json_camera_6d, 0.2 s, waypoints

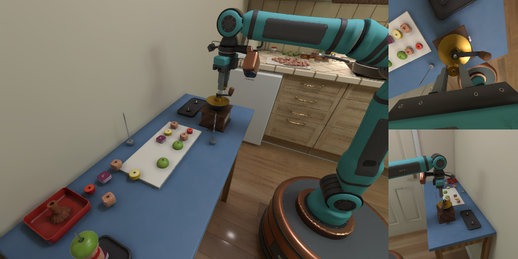R 119 -182 725, -3 81 58, 61 -45 65, 27. Camera 475, 3 -81 -59
{"arm": {"position": [0.119, -0.182, 0.725], "rotation": [-0.794, -0.371, 0.481, 0.607, -0.452, 0.654], "gripper": 0.027}}

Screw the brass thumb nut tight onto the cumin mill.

{"arm": {"position": [0.108, -0.186, 0.746], "rotation": [-0.844, -0.329, 0.423, 0.536, -0.483, 0.693], "gripper": 0.017}}
